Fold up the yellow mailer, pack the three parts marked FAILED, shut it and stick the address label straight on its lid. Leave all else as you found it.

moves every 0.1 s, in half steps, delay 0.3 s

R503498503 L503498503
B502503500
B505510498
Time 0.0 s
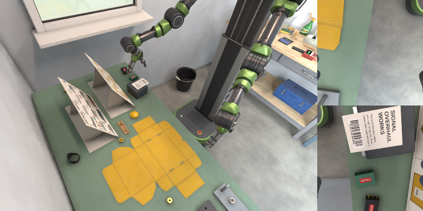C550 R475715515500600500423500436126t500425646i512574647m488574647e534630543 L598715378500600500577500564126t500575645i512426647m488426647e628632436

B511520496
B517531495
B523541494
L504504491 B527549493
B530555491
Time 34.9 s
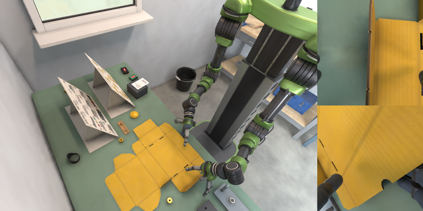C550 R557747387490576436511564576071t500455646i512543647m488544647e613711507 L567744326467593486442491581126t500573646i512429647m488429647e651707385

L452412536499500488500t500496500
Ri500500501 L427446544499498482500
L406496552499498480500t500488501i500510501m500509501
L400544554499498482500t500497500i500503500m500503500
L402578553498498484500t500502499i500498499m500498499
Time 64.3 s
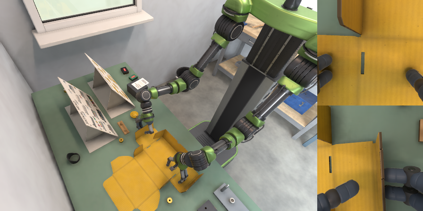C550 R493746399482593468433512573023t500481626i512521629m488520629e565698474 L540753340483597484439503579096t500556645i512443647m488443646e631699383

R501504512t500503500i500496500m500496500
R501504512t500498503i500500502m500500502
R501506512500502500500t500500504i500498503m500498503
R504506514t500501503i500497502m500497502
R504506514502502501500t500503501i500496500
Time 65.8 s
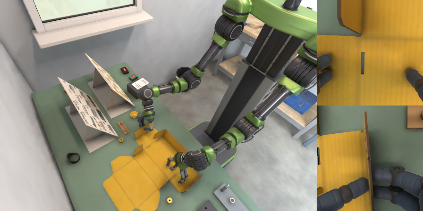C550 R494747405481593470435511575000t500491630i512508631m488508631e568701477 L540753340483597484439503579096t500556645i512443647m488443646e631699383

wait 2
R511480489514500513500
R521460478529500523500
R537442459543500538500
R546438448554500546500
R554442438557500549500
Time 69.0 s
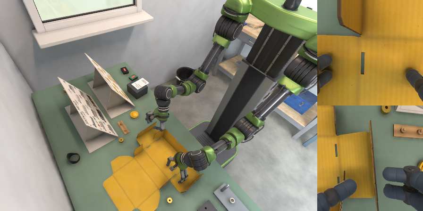C550 R505725399458591496437474573030t500476629i512523631m488523631e575701469 L540753340483597484439503579096t500556645i512443647m488443646e631699383

R534514435486502495500 L520406513507502511500t500487500i500512500m500511500
R536532434488500495500i500506503m500506503 L538402525517504516500t500488500i500512500m500511500
R535546437488500495500t500498501 L558418538524506520500t500495500i500511500m500510500
R533556437491500496500i500503501m500503501 L571434547525506522500t500496500i500505500m500505500
R528562443491500496500 L583452554524506520500t500499500i500501500m500500499
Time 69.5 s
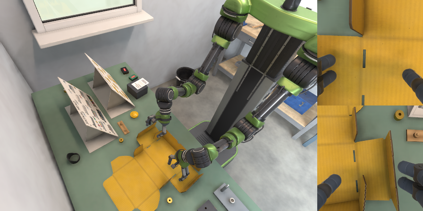C550 R508723389461591490437482575075t500452645i512544645m488544646e575700467 L541744341482597485439501579082t500549645i512450647m488450647e633700384

R527566445489500497500 L588462559522506519500t500487499i500508499m500508499
R524570452489500497500 L593472562522504519500t500498500i500501500m500502500
R522574459489500497500 L596480563522504519500
R518578466489500497500 L596490565524504519500
R514580476489500497500 L596500565524506519500i500499500
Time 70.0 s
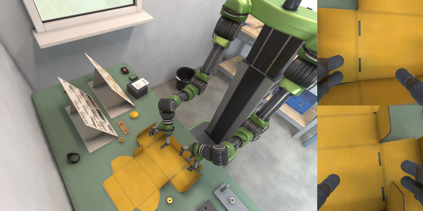C550 R514734377463592484436488576080t500451646i512548647m488548647e578700464 L554733351468595501444481580063t500540645i512460646m488459646e645706388

R510574485 L593514562527506522500
R507564494495500497500 L587530553530508525500
R504552499 L560554532532508529500
R503544503 L529570507532508529500
R503536505 L507560494524504520500
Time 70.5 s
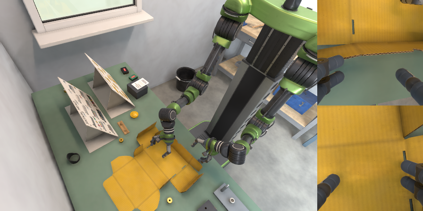C550 R517750371466591478436494577080t500451646i512548647m488548647e579701464 L574733364455588518451459577067t500543645i512458647m488458647e664711402

R504536507
R504536507 L497518497505500505500
Rt500499500
Rm500498501
hold
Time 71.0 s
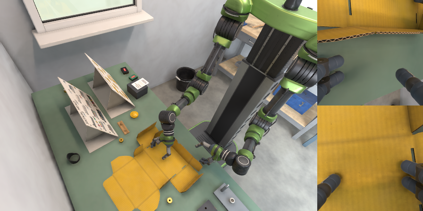C550 R517753371465591477436495577079t500452645i512548647m488549646e579701465 L577741365445577531460442571067t500543645i512458647m488458647e667711403

Rt500498501
Rm500497502
hold
Rt500497501
Rm500497502 L497500497
Rm500496502 L495502495
hold
Rt500497501
Rm500496502
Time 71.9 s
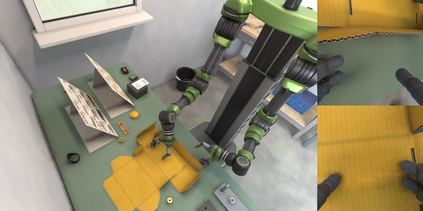C550 R517753371465591476436496577080t500452645i512548647m488549646e579701465 L577742365445577532460442571067t500543645i512458647m488458647e667712403

hold
Rm500496502
Rt500496500
L493500488
Rm500496502 L477498452502502499500
L455494419503502497500
L425494406502500491500
L398496420499498482500
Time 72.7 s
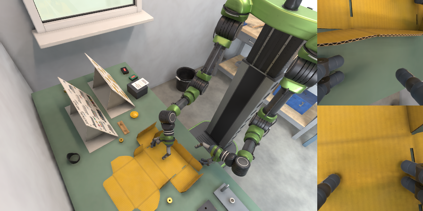C550 R517753371465591477436495577080t500451646i512548647m488548646e579701465 L576742364445577532460442571067t500543645i512458647m488458647e666712402

L374500455497496472500
L367504490495494466500
R504536507501500498500 L377510520499496467500
L397514540502496470500
L421516554506498478500
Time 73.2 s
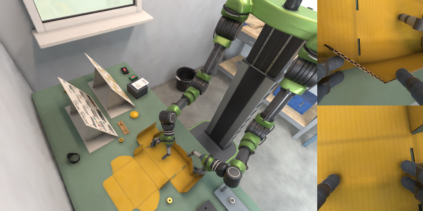C550 R517753371465591477437495577080t500451645i512548647m488548647e579701465 L561742350452582532454446570067t500543645i512458646m488458647e653707387

L445514564506498484500
L468512573
L484512573m500502500
Rm500496501 L494508553502500499500
L498504523
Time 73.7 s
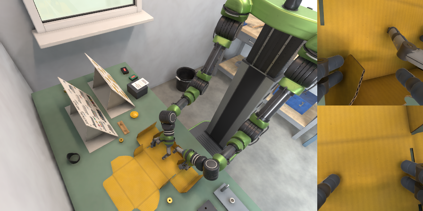C550 R517753371465591477437495577080t500451645i512548647m488548647e580701465 L544744358466588533444453569068t500543645i512458646m488456647e639702382

L497498482m500503500
L502494452
Rt500497501 L511484433497500503500
L526470429494500508500
L546448434492500515500
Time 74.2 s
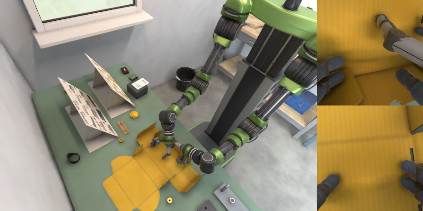C550 R517753371465591477436495577080t500450645i512548647m488548646e580701465 L543745365467588534444453568067t500543645i512458646m488458647e640704386

L556426446493500519500m500499500
L546404463
Rt500497500 L528398480
L510422491
Rt500497500
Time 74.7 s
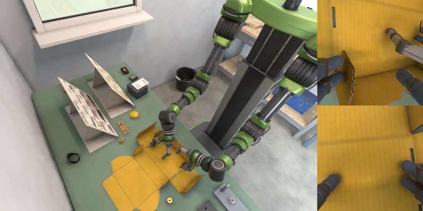C550 R517753371465591476436495577080t500451646i512548647m488548646e580701465 L550736352461587531447451570067t500543645i512458646m488459647e642703382

hold
Rm500497502
hold
hold
L508504483491498498500t500494500i500506500m500506500
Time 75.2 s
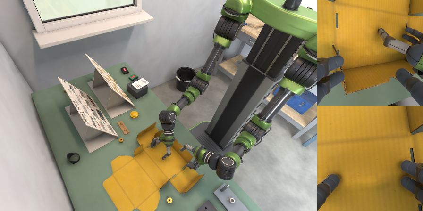C550 R517753371465591477436495577080t500451645i512548647m488548646e580701465 L552725351459586530449451570067t500543645i512458646m488459647e643703381

L518506466482494496500t500488500i500512500m500512500
L528508449476492496500t500488500i500512500m500512500
L532508442476490496500t500488500i500512500m500512500
L533510437476492496500t500496500i500504500m500503500
L531510438478492496500t500496499i500503499m500503499
L531512438479492497500t500497500i500503500m500503500
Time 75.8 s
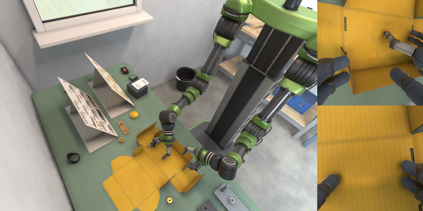C550 R517753371465591477436495577080t500451645i512548647m488548647e580701465 L554725347459588524447456572048t500533645i512467647m488468647e644704381

L531516438481492497500t500496500i500505500m500505500
L532522440481492497500
L532526442478492496500i500501500m500501500
L529534447478492496500t500493498i500504499m500505499
L523544455478492496500t500499500i500501500m500501500
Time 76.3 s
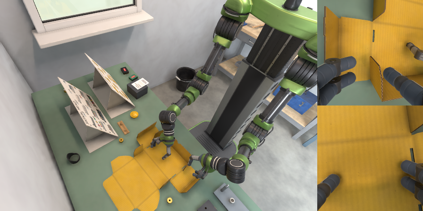C550 R517753371465591477436495577080t500451645i512548647m488548647e580701465 L560727335460591508442467575033t500525645i512474646m488475646e647704380

L512556466482494496500t500496499i500504499m500504499
L501566479t500498501i500504501m500504501
L491568490t500497501
L488562495t500497501i500503501m500504501
L491544498t500496500i500505500m500505500
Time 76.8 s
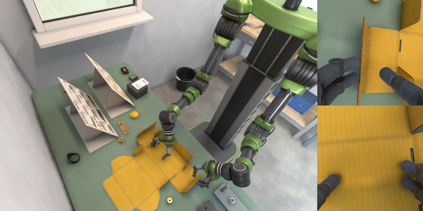C550 R517753371465591477436495577080t500451645i512548647m488548647e580701465 L566734325462592494437479575025t500521645i512478646m488479646e649705381

Lt500495500i500506500m500506500
Lt500495500i500506500m500506500
Lt500496500i500506500m500506500
Rm500496502 Lt500495500i500506500m500506500
L496498501497500497500t500495500i500506500m500506500
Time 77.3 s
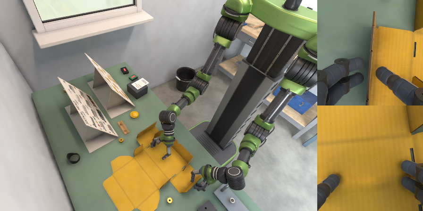C550 R517753371465591477436495577080t500451645i512548647m488548647e580701465 L565744324462592492437481575013t500515645i512485647m488486647e650705382

L485480514484500486500t500495500i500506499m500505499
L472456528470500473500t500498499i500502499m500502499
Rm500496501 L459440546455500462500t500494497i500505497m500506497
L447434558446500454500t500489494i500509495m500509495
L440438568442500453500t500488494i500510496m500511495
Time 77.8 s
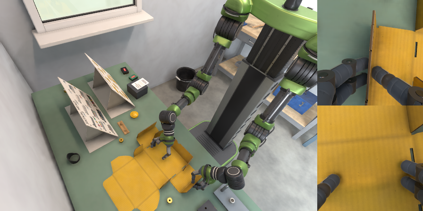C550 R517753371465591477437495577080t500451645i512548647m488548647e580701465 L564744324464593490437483576000t500510646i512492647m488493647e649705382

L435446573441498451500t500488494
L435460575444498455500
L436474571449498458500
L452486554463500471500
L473494530t500491496i500506498m500509497
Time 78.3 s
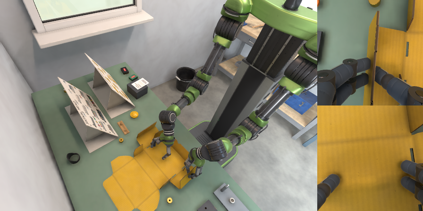C550 R517753371465591477436495577080t500451645i512548647m488548646e580701465 L556733333490591460438526574000t500508645i512493646m488493647e640704388

L501504498500500500500t500497499i500502499m500503499
Rt500498501 L525514469518500514500t500501500i500499500m500499500
L544524447534500528500t500502500i500498500m500498500
L553528436543500536500t500503500i500496500m500497500
L542522449535500530500t500504500i500496500m500496500
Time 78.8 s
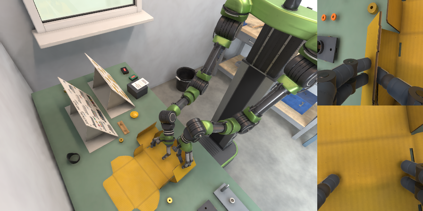C550 R517753371465591477436495577080t500450645i512548647m488548646e580701465 L549729342506580440445553565000t500509645i512494646m488492647e631702394

L527510468t500511500i500488500m500488499
L513488494t500511500i500487500m500488499
Rm500496502 L505466511503500503500
L504444524
L505432528
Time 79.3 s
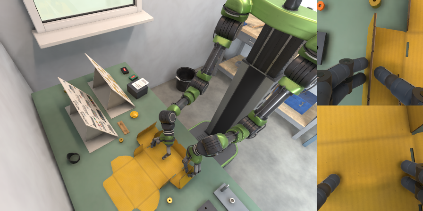C550 R517753371465591476436495577080t500451646i512548647m488548646e580701465 L556733333491590458438528573011t500516646i512487647m488486647e640704389

L504444522
L503464512
hold
hold
Rt500497500
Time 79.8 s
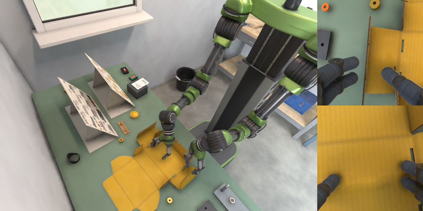C550 R517753371465591477436495577080t500451646i512548647m488548647e580701465 L558723337489591459438526574029t500524646i512477647m488477646e640704389

hold
L491500496502500501500m500499500
L462494483506500507500t500499500i500501500m500501500
L427488466510500516500
L396494453511500520500
L380506445512502522500
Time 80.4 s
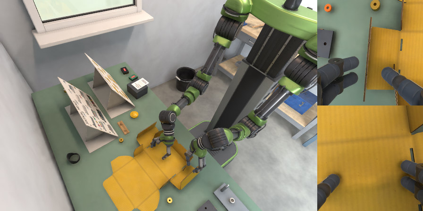C550 R517753371465591477436495577080t500451646i512548647m488548647e580701465 L558722337490591459438526574029t500524646i512477647m488477646e640704389

Rt500498500 L378528446512502522500
L382548447512502522500
L399574455514502521500
L420594463512500522500
L445600473509500518500
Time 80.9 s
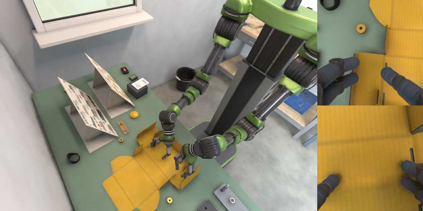C550 R517753371465591477437495577080t500451645i512548647m488548647e580701465 L540722330480592466436514575028t500523646i512478647m488478646e630698381

L466594482505500511500t500496500i500504500m500503500
L480580487t500495500i500505500m500504500
L487568491t500495500i500505500
L492548494t500495500i500505500m500504500
Lt500495500i500505500m500504500
